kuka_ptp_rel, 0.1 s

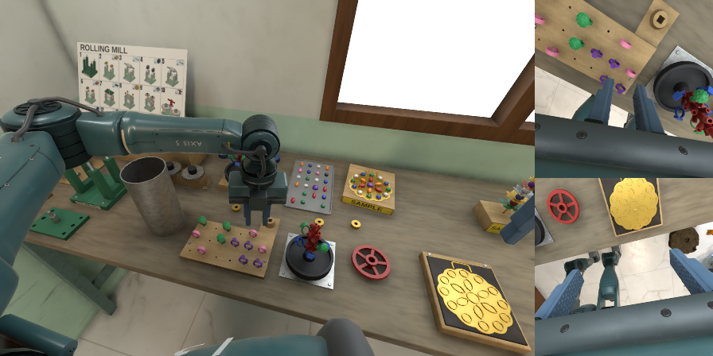R joints -26 123 34 117 -62 80 -138, 377 -299 286, 0 0 -100, 0 -100 0, 110. L joints 86 37 -94 107 -94 88 -92, 423 136 132, -3 5 -100, 31 -95 -6, 26. Torso joints 461. Base. Head 16 41. Camera 110 23 547, 72 20 -66, 27 -96 0

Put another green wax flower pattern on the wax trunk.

R: PTP_REL {A1 0.02, A2 0.02, A3 0.02, A4 0.04, A5 0.02, A6 0.01, A7 0.05}
L: PTP_REL {A1 -1.09, A2 2.07, A3 0.15, A4 -3.20, A5 1.75, A6 -0.11, A7 -8.30}
